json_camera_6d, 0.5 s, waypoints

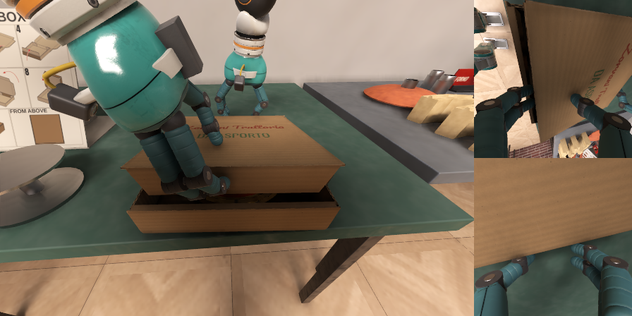R 7 -117 438, -10 63 77, -98 -17 2, 54, tips 0 -37 146, 12 35 146, -12 35 146. L -30 -1 209, 34 55 76, -3 -80 59, 55, tips 0 36 145, 12 -37 146, -12 -35 146. Base. Head -1 38. Camera 232, 0 -79 -62
{"right": {"position": [0.007, -0.117, 0.438], "rotation": [-0.145, 0.754, -0.641, -0.985, -0.174, 0.018], "gripper": 0.054, "thumb": [0.000, -0.037, 0.146], "index": [0.012, 0.035, 0.146], "middle": [-0.012, 0.035, 0.146]}, "left": {"position": [-0.030, -0.001, 0.209], "rotation": [-0.939, 0.224, 0.259, -0.028, -0.804, 0.594], "gripper": 0.055, "thumb": [0.000, 0.036, 0.145], "index": [0.012, -0.037, 0.146], "middle": [-0.012, -0.035, 0.146]}, "base": [0.000, 0.000, 0.000], "head": [-0.015, 0.667]}

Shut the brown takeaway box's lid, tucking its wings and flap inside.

{"right": {"position": [0.007, -0.117, 0.438], "rotation": [-0.145, 0.753, -0.641, -0.985, -0.174, 0.019], "gripper": 0.054, "thumb": [0.000, -0.036, 0.146], "index": [0.012, 0.035, 0.146], "middle": [-0.012, 0.034, 0.146]}, "left": {"position": [-0.030, 0.014, 0.217], "rotation": [-0.939, 0.210, 0.271, -0.027, -0.833, 0.553], "gripper": 0.053, "thumb": [0.000, 0.036, 0.145], "index": [0.012, -0.033, 0.147], "middle": [-0.012, -0.036, 0.146]}, "base": [0.000, 0.000, 0.000], "head": [-0.015, 0.667]}
